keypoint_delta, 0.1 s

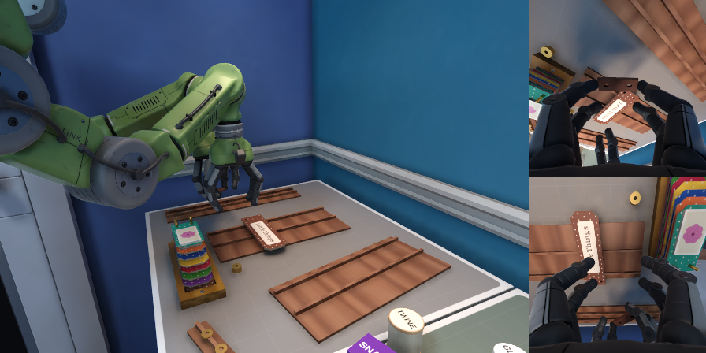R -84 280 685, -1 100 -1, -93 -1 -37, 64, tips 18 -40 147, 18 40 147, -18 40 147, -18 -40 147. L -129 285 785, 18 98 -10, 53 -1 85, 53, tips 18 34 147, 18 -35 147, -18 -32 146, -18 32 146. Base. Camera 386, -2 31 95, 100 5 0

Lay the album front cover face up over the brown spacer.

R535520532506500504497502501t500501500i500500500m500500500r500500500 L484492464493501472493499510t500497500i500503499m500500500
